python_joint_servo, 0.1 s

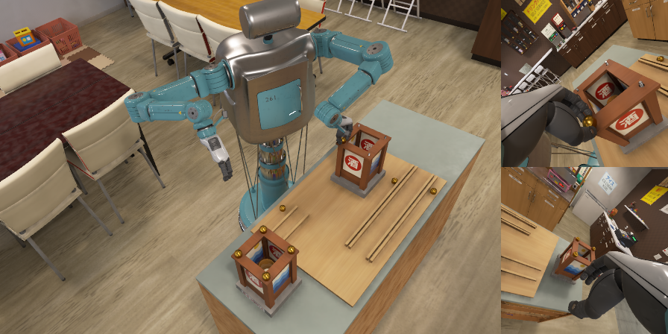R joints 108 89 -88 131 75 -74 44, 400 -361 1156, 0 0 -100, 100 0 0, 46, tips 15 16 124, 21 77 125, 5 77 125. L joints 108 14 -113 99 110 -106 -166, 385 139 1054, 0 0 -100, 43 -91 0, 19, tips 15 -30 124, 24 -65 125, 6 -63 125. Torso joints 381. Base. Camera 1279 -565 2101, -65 22 -73, 42 90 -10
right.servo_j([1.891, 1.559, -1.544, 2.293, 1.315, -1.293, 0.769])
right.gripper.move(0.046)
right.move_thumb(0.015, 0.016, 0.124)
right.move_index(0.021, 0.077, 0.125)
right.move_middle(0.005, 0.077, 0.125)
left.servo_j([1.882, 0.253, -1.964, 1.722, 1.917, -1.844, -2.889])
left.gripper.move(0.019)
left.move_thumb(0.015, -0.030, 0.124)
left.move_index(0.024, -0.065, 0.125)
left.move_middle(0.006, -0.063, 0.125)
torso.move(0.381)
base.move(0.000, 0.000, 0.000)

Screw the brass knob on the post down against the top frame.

right.servo_j([1.891, 1.558, -1.544, 2.293, 1.314, -1.294, 0.770])
left.servo_j([1.848, 0.284, -1.942, 1.621, 2.039, -1.832, -2.689])
left.gripper.move(0.021)
left.move_index(0.024, -0.067, 0.125)
left.move_middle(0.006, -0.065, 0.125)
